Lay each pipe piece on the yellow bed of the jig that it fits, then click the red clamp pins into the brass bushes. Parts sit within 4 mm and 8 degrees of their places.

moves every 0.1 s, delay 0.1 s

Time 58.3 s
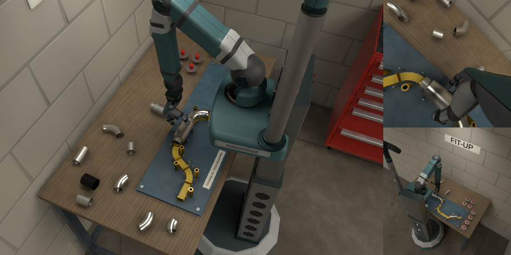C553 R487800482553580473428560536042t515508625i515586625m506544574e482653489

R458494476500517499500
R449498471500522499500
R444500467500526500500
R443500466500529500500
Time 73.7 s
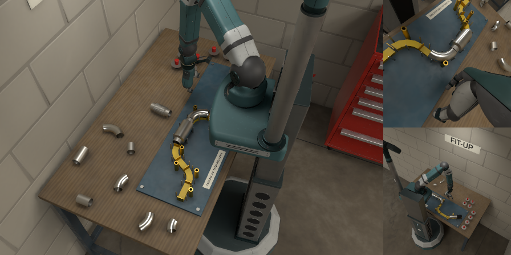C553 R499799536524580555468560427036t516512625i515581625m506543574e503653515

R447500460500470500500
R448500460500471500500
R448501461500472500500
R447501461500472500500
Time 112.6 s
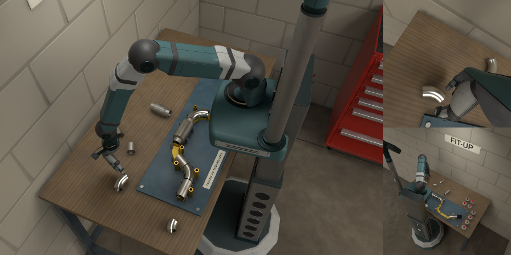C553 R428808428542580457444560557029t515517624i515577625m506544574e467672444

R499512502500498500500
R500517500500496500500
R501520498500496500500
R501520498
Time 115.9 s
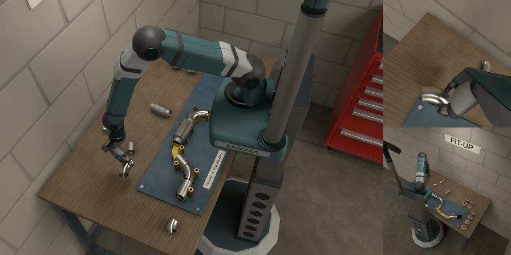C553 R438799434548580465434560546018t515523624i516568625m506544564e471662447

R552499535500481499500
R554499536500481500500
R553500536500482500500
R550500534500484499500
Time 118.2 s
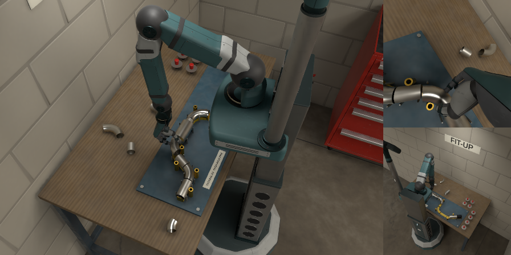C553 R481808462560580491421560512018t515523624i516568625m506545563e472661468

R500514500
R501511500
R500507500
R501504500
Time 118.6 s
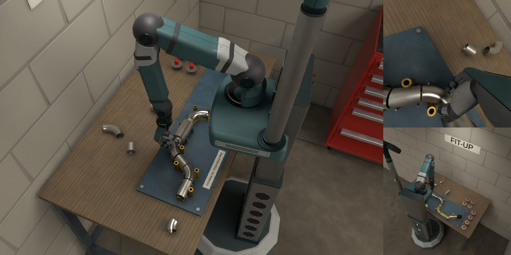C553 R481815462560580491421560512018t515523624i516568625m506545563e468668468

hold
hold
Rt503519495i502482495
Rt501507499i501494499
Rt500499500i500501500
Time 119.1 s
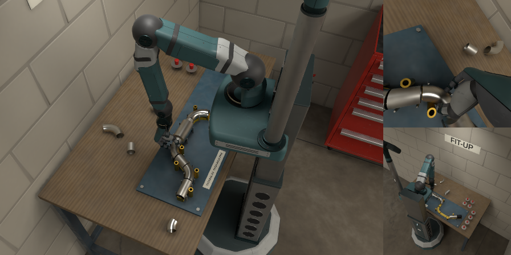C553 R481815462560580491421560512018t515523624i515568625m506545563e468668468

Rt500497500i500503500
Rt500495500i500504500
hold
Rt500495500
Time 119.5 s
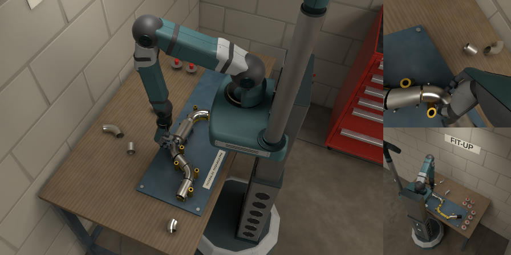C553 R481815462560580491421560512022t515522624i516572625m506545563e468668468

Rt501494501
hold
R500500500t501493501
R500500500
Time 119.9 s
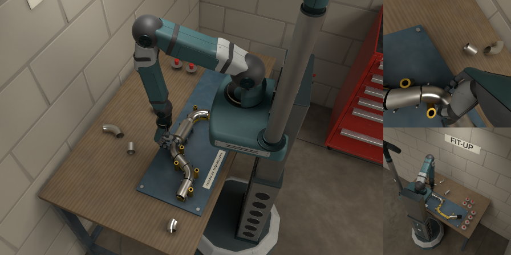C553 R481815462560580491421560512024t514520624i516573625m506545563e468668468

Rt502493500
Rt502493500
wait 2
R501496499t503493501
R501491499
R501480499
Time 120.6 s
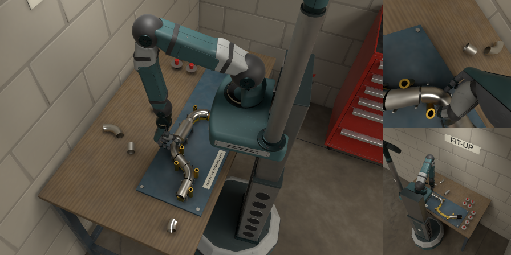C553 R481815462560580491421560512026t514518623i516573625m506545563e468668468

R499470500t500501500m500499502
R495466502500498500500t499504500i500501500m500499504
R489470504500494500500t499505500m500500506
R477480508500487500500t499504500i500502500m500500506
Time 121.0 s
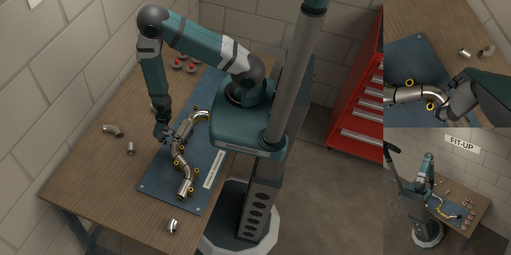C553 R480804462559580491421560512030t516514624i516574625m506544565e474657467

R464490512500479500500m500500506
R451497516500471500500m500500505
R443499519500466500500
R440500520500464500500m500500502
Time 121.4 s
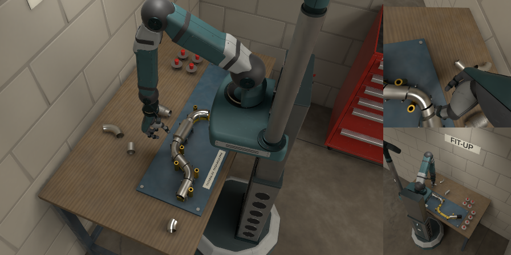C553 R463799469559580512422560484027t515518624i516575625m506544573e475655468

R439500521500463500500
R438500522500462500500
R439500522500462500500
R441500521500463501500
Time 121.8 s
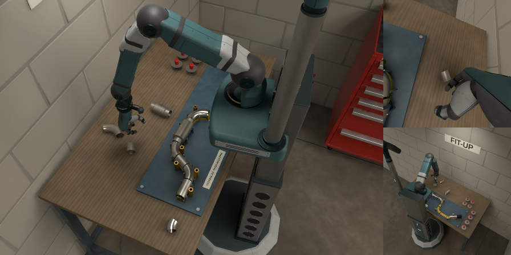C553 R437799479545580540441560446027t515518624i516575625m506544574e470664470

R444501521500464501500
R451502519500469501500
R459505516500474501500
R470510512500481501500
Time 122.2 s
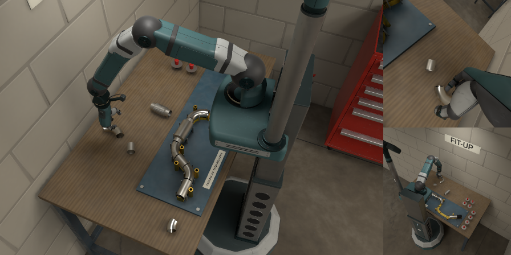C553 R415799487522580556472560425027t515518624i516575625m506544574e466676472

R480515508500487501500
R489518504500493501500
R494517502500496500500
R498512501
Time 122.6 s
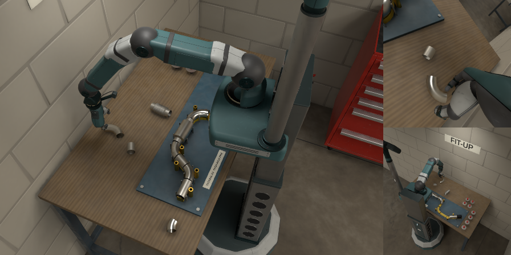C553 R407806490512580559485560422027t515518624i516575625m506544574e464685472

R500506500
R500502500
hold
hold
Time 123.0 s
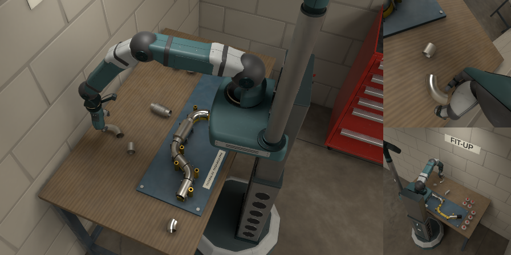C553 R406808490511580559485560421027t515518624i516575625m506544574e463687472

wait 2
R501502498t500498500i500502500
R501506497500499500500
R501513498500498500500
R501518501500498500500
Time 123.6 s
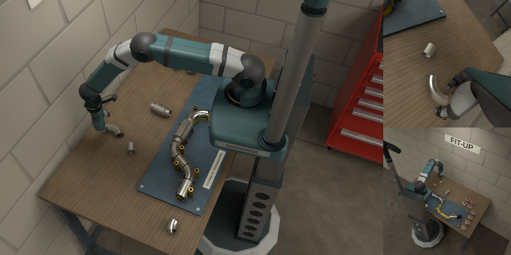C553 R407810490511580559486560421029t515517624i516577625m506544574e463689472

R501520502
R501520502
R500518503500500501500
R500515504
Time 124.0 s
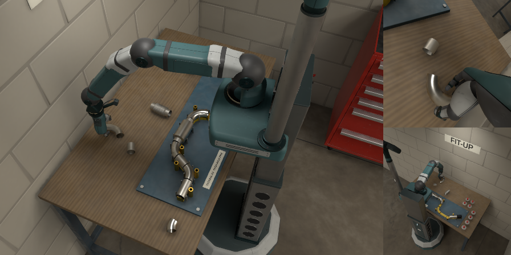C553 R407817490510580559487560421029t515516624i516577625m506544574e463694472

R501509503
R501504501
R500502500
Ri499501500
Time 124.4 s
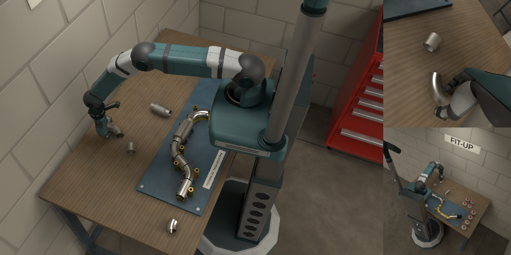C553 R407821491510580559487560421029t515516624i516576625m506544574e462698473

R500501501
hold
R500501501500501500500t500505500i500496500
R500502500
R500503500t500505500
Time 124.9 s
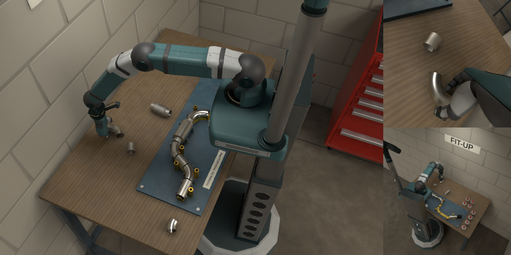C553 R407821491510580559486560421028t515517624i515575625m506544574e462698473

R500502500t500504500i500496500
R500502500t500504500
Rt500499500i500497501
Rt500505499i500497500
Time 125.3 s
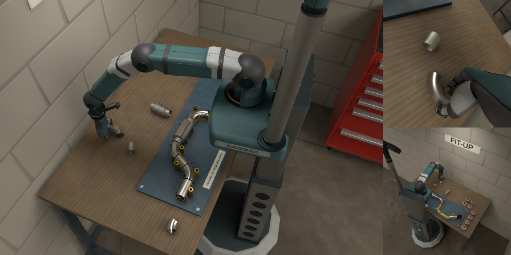C553 R407822491510580559486560421021t515521625i515570625m506544574e462699473

Rt501515497i501488497m500500497
Rt502526493i503480493
Rt502527492i503478492m500500497
Rt502528492i503477493m500500497
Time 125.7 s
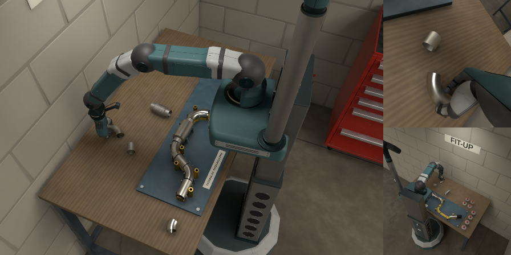C553 R407822491510580559486560421018t515522624i516567625m506544571e462699473

R500500501m500500497
R500498501m500500497
R500493500i504478492m500500497
R500487500
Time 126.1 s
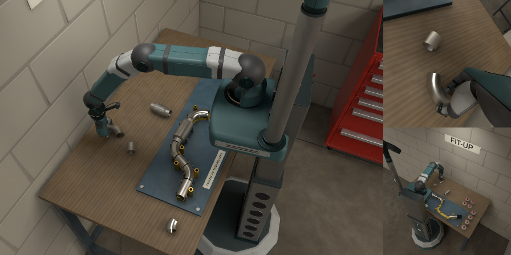C553 R407822492510580559486560421017t515524624i515568625m507544568e462698473

R500479500t503526492i504476491m500500497
R500473500
R500469500m500500497
R500469500
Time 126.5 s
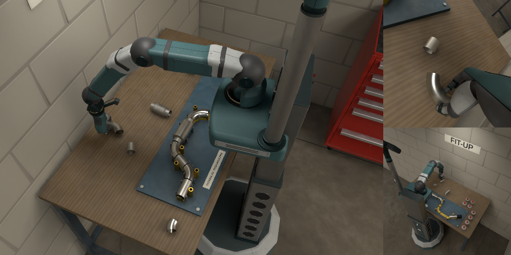C553 R407813492510580559486560421017t515524624i515568625m507544565e463689473

R500471500
R500475500m500501499
R500481500
R500487500
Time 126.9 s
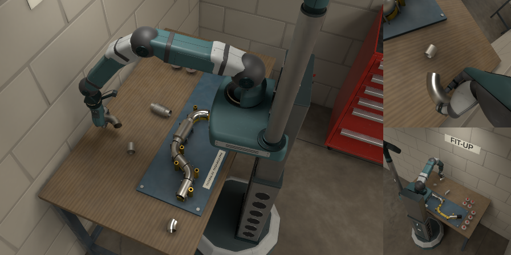C553 R407802491510580559486560421018t515524624i515568625m507544563e465680473

R500492500
hold
hold
R500499500
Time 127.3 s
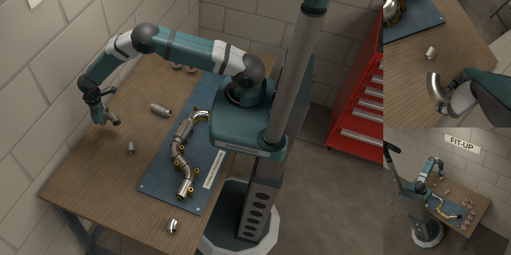C553 R407799491510580559486560421018t515524624i515568625m507545563e465679473

hold
hold
B499500500
R500500500 B490500500
B475500500
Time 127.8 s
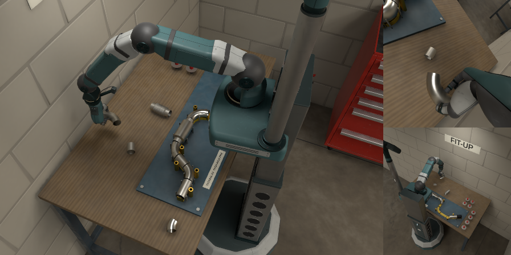C553 R408799491510580559486560421018t515524624i515568625m507545563e466679472

B460500500
B454500501
B458500501
B472500501
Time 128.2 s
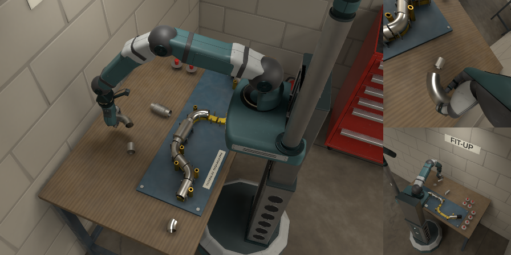C553 R425798487510580559486560421018t515524624i515568625m507545563e483679468

B488500498
B491500487
B482500468
R503499501 B470501450
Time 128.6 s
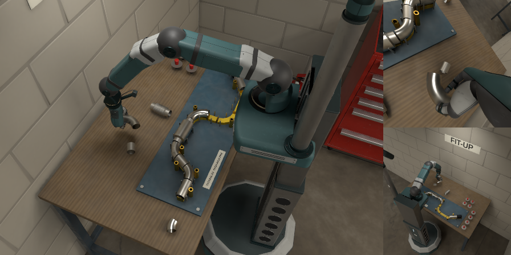C553 R431800491513580559483560422018t515524624i515568625m507545563e490679470

R505496502 B462502438
B458502432
B458502433
B461502438
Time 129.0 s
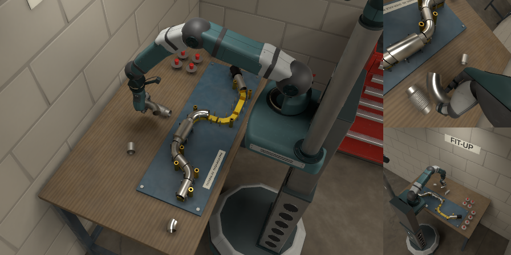C553 R458799513523580556469560426018t515524624i515568625m507545563e511679481

R501500499 B467502448
B477501464
R498501499 B489500484
Rt501526492
